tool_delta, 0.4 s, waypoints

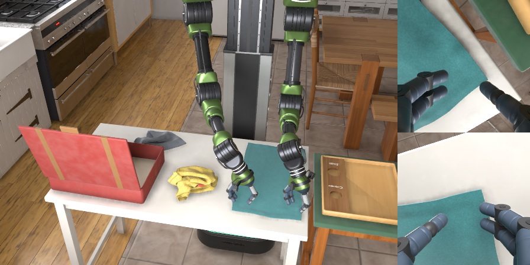R 155 1183 1269, 0 100 0, -93 0 38, 42, tips 0 -30 146, 12 29 147, -12 29 147. L 367 1184 1232, 0 100 0, 54 0 -84, 41, tips 0 30 145, 12 -28 147, -12 -29 146. Base. Camera 1232, -1 56 83, 100 1 0

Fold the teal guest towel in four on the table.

R503498530500500500501i500500500m500500500 L494499530501500500501t500501500i500500499m500500500 B500499500
